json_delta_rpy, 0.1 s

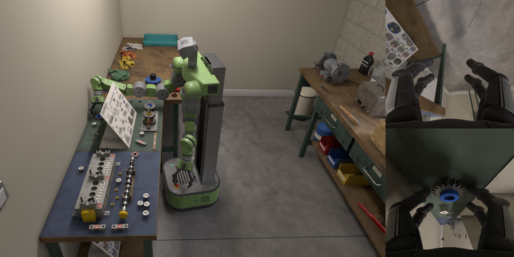R 683 -132 827, 5 56 -83, -100 9 0, 72, tips 18 -44 146, 18 44 146, -18 44 147, -18 -44 147. L 202 571 758, 17 33 -93, -88 47 0, 64, tips 18 40 146, 18 -40 147, -18 -40 146, -18 40 147. Base. Camera 483 1741 2023, -22 -78 -58, -97 23 5

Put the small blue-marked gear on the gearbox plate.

{"right": {"grip": 0.40, "thumb": {"thumb_x": 0.0, "thumb_y": 3.4, "thumb_z": 0.0}, "index": {"index_x": 0.0, "index_y": -3.1, "index_z": 0.0}, "middle": {"middle_x": 0.0, "middle_y": -4.2, "middle_z": 0.0}, "ring": {"ring_x": 0.0, "ring_y": 4.2, "ring_z": 0.0}}}
